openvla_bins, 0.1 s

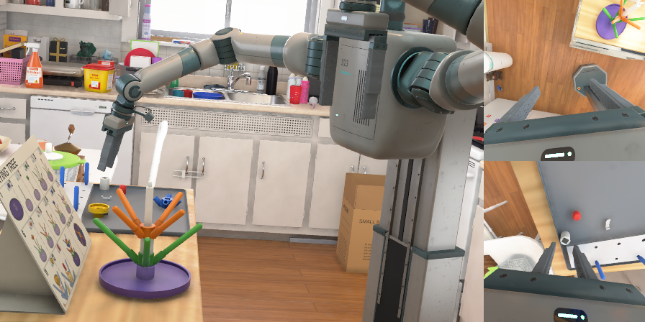R -423 13 2309, -33 91 26, -25 19 -95, 45. L 186 -100 1325, -9 97 22, -42 -23 88, 128. Camera 1519, 9 -97 -22

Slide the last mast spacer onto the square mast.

128 128 128 128 128 128 89 128 128 128 128 128 128 255
